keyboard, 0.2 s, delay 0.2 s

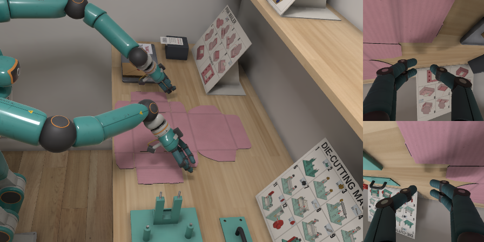R 134 844 841, 66 72 -20, 3 23 97, 26, tips 0 -22 146, 12 21 147, -12 21 147. L 57 841 1307, 58 72 39, -36 -21 91, 26, tips 0 22 145, 12 -21 147, -12 -21 147. Base. Camera 1723, 8 62 78, 99 -13 0

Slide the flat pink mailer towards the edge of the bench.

R> d2 f10 L> f11
